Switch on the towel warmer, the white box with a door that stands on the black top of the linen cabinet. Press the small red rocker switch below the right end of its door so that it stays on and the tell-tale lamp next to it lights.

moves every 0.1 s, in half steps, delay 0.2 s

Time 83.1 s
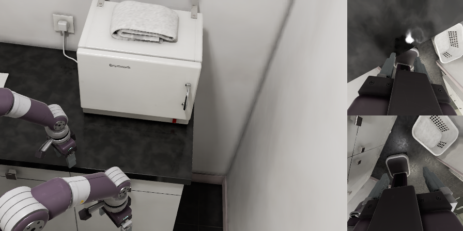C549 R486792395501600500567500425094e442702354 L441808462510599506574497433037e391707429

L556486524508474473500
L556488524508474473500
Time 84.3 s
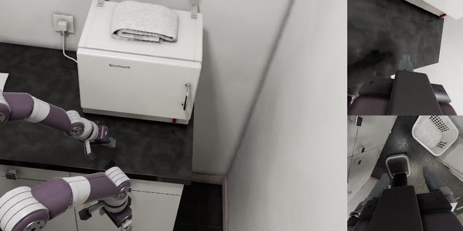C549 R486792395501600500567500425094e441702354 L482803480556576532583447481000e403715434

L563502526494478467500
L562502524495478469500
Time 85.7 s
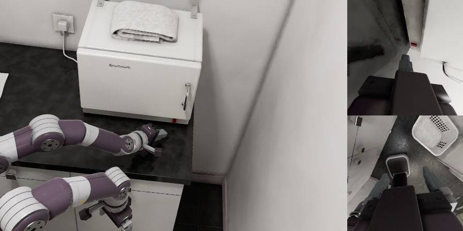C549 R486792395501600500567500425094e441702353 L524809499563543564532410530000e433746440

hold
hold
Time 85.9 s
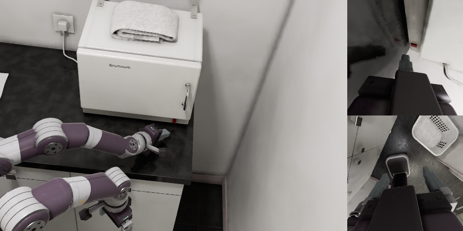C549 R486792395501600500567500425094e441702353 L526809500562542566529409531000e435749439

hold
hold
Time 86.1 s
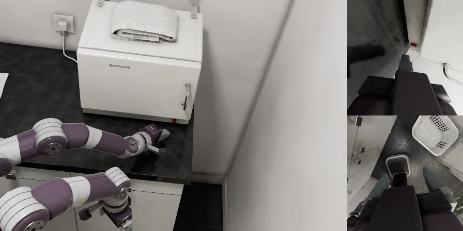C549 R486792395501600500567500425094e441702353 L526809500562542566529409530000e435749439

hold
L496496498
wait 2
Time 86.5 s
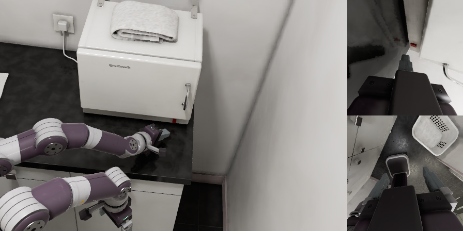C549 R486792395501600500567500425094e441702353 L526809500562542566529409530000e435749439

L497498500
hold
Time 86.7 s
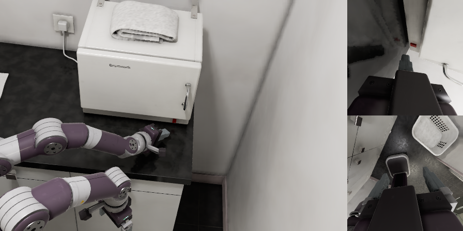C549 R486792395501600500567500425094e441702353 L526809500562542566529409530000e435749439

L507500510
L522506526
L530512535
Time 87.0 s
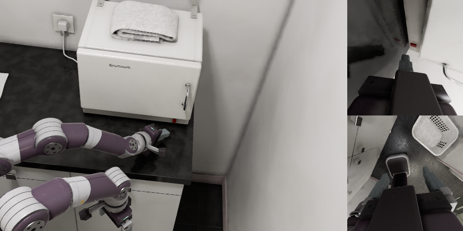C549 R486792395501600500567500425094e441702353 L526809500562542566529409530000e435749439

L530510538
L520506536
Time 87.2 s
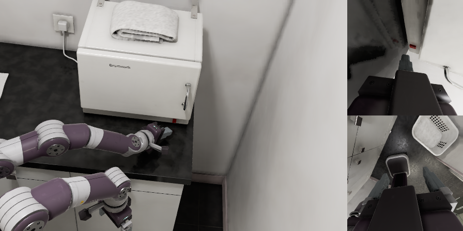C549 R486792395501600500567500425094e441702353 L529810504562542566529409530000e436753441

L511502531
L504498527
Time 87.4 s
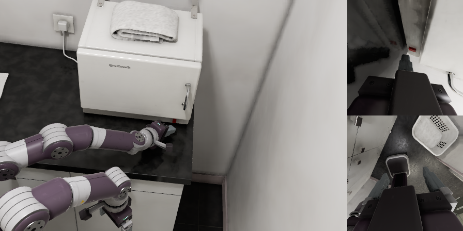C549 R486792395501600500567500425094e441702353 L533812509562543566530410531000e438762444

L501498521
L498498513
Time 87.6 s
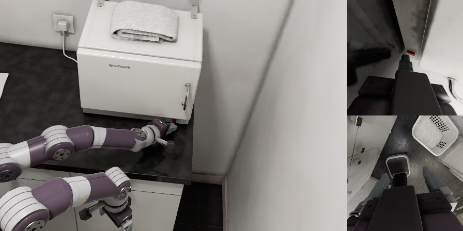C549 R486792395501600500567500425094e441702353 L533812511562543566530409531000e438764445

L500498508
hold
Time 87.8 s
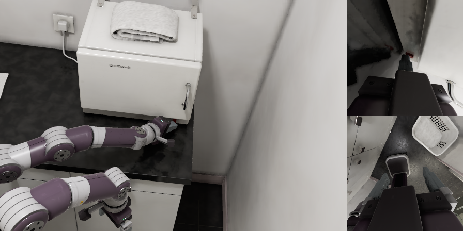C549 R486792395501600501567500425094e441702353 L533812513562542566530409530000e438766446

hold
L496496490
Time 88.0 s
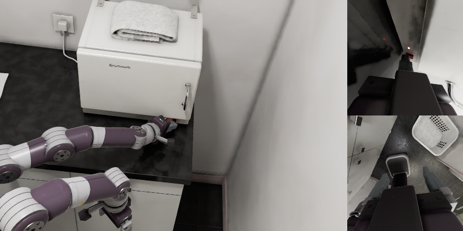C549 R486792395501600501567500425094e441702353 L533812513562543566530409531000e438767446

L489492474
L477482453
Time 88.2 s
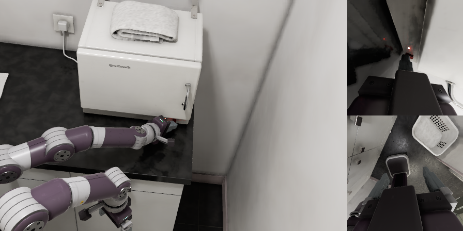C549 R486792395501600500567500425094e442702354 L533812513562542566529409531000e438767446

L461468435500500500538
L448452428
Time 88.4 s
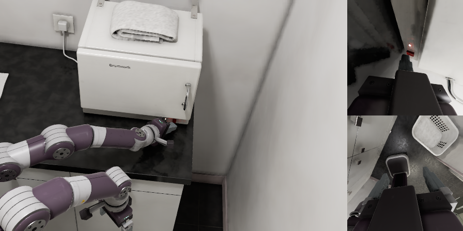C549 R486792396501600500567500425094e442702354 L532811510562542566529409530000e438763445

L442442431499500501540
L446444441499498501540
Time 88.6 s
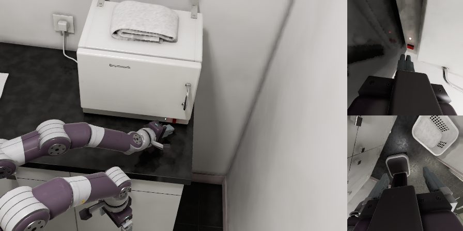C549 R486792395501600500567500425094e441702353 L528807502562542566529409530019e436753442

L452450452499498501540
L464464465499498501521
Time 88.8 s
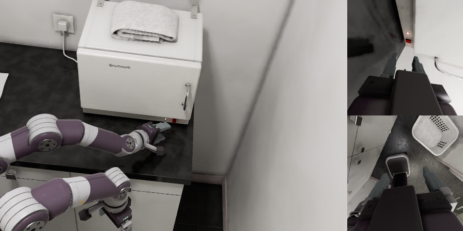C549 R486792395501600500567500425094e441702353 L522801495563542566529409530058e432742437

L475474477
L486488488
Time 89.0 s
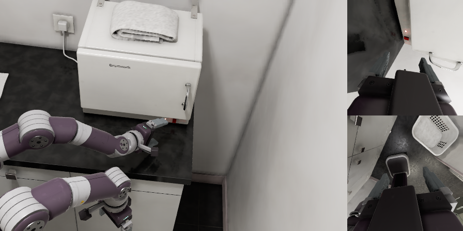C549 R486792395501600500567500425094e441702353 L518796490562542566529409530094e428734434

L493494496500500500500
L497498500
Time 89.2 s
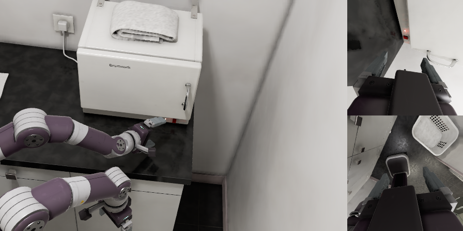C549 R486792395501600500567500425094e441702354 L516794488562542566529409531094e426731432

hold
hold
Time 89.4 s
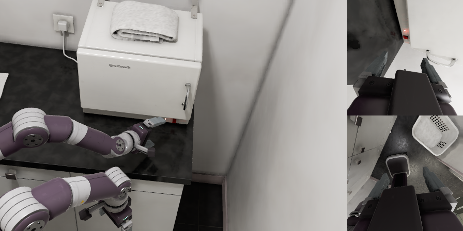C549 R486792395501600500567500425094e441702354 L516794488562542566529409530094e426730432

hold
hold
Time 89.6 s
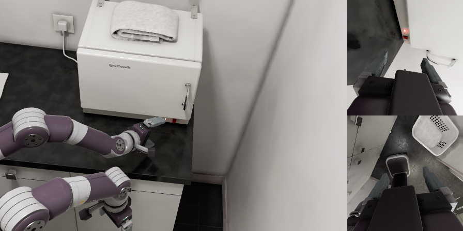C549 R486792395501600500567500425094e441702353 L516794488562542566529409531094e426730432

hold
hold
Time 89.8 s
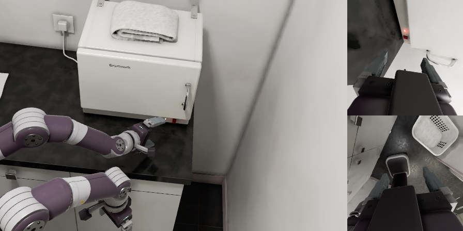C549 R486792395501600500567500425094e441702353 L516794488562542566529409531094e426730432

hold
hold
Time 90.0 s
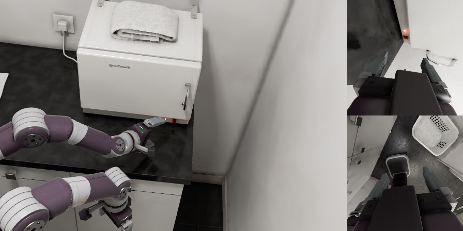C549 R486792395501600500567500425094e441702353 L516794488562542566529409531094e426730432

hold
hold
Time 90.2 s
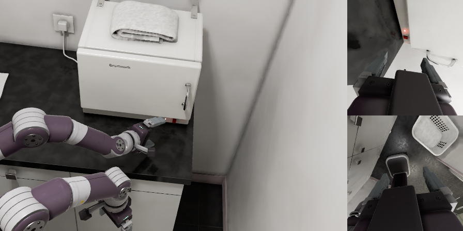C549 R486792395501600500567500425094e441702353 L516794488562542566529409531094e426730432

done
